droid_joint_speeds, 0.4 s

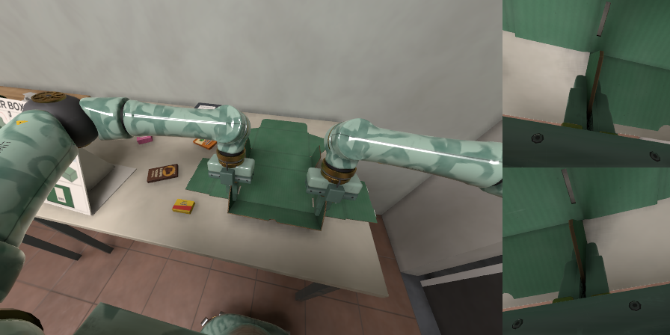R joints 101 32 -97 104 131 -105 103, 449 -121 51, -24 0 -97, 2 -100 0, 3. L joints 102 33 -99 106 130 -102 104, 446 124 51, -23 -1 -97, 1 -100 1, 3. Torso joints 215. Base. Head 12 48. Camera 199 16 466, 65 14 -74, 21 -98 0

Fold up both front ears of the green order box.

[0.00, -0.20, -0.09, -0.58, 0.63, -0.30, -0.24, 1.00, 0.00, -0.21, -0.09, -0.57, 0.64, -0.32, -0.25, 1.00, 0.000, 0.000, 0.000, 0.000, 0.00, 0.00]
